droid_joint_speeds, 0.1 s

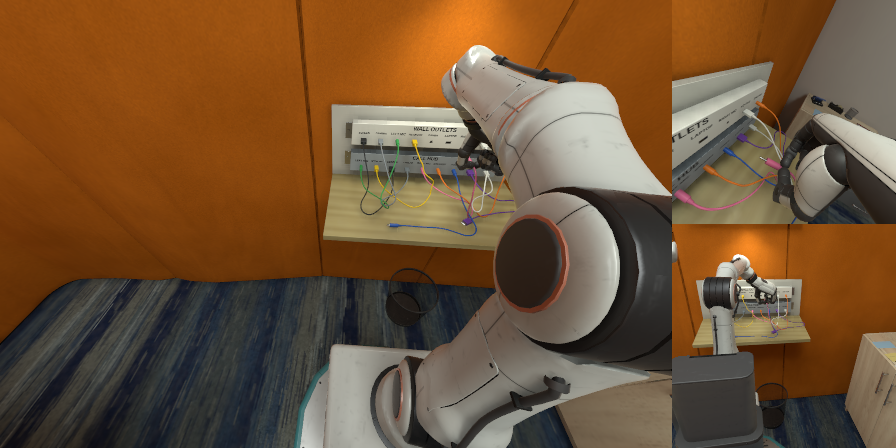R joints 7 0 96 -62 82 68, 592 -192 1045, 20 -1 -98, 7 -100 3, 0, tips 24 57 155, 27 77 156, 9 62 98, -14 58 87, -31 57 79. Torso joints 353. Base. Camera 19 161 1418, 67 4 -74, 7 -100 0

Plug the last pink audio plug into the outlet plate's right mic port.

[0.06, 0.47, -0.58, -0.13, 0.41, 0.20, 1.00, 0.000, 0.000, 0.000, 0.000, 0.000, 0.000, 0.000, 0.000, 0.000, 0.000, 0.000, 0.000, 0.000, 0.000, 0.000, 0.000, 0.000, 0.000, 0.00]
